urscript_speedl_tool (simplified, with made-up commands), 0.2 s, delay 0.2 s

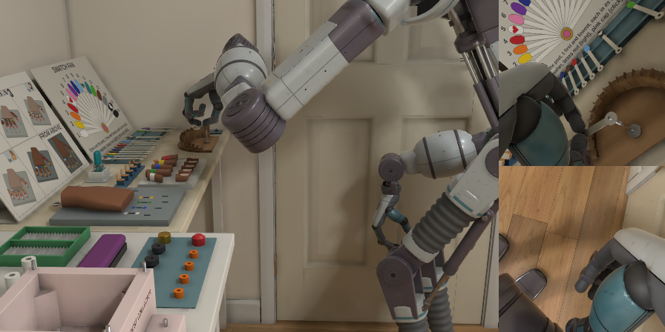R 483 758 1664, 58 77 -25, -72 63 29, 37, tips 21 29 153, 30 87 155, 6 87 154. L -152 352 1639, -4 97 -24, 99 2 -10, 0, tips 24 -46 134, 28 -70 136, 9 -54 86. Base. Camera 1204, -1 28 96, 100 2 0

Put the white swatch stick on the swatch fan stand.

right: speedl(in_tool([0.000, 0.000, 0.000, 0.00, 0.00, 0.00]), a=5)
right: rq_move(176)
right: set_thumb([0.000, 0.000, 0.000])
right: set_index([0.000, 0.000, 0.000])
right: set_middle([0.000, 0.000, 0.000])
left: speedl(in_tool([0.002, 0.000, 0.006, 0.00, 0.00, 0.00]), a=5)
left: rq_move(255)
left: set_thumb([0.000, 0.000, 0.000])
left: set_index([0.000, 0.000, 0.000])
left: set_middle([0.000, 0.000, 0.000])
set_base([0.000, 0.000, 0.00])
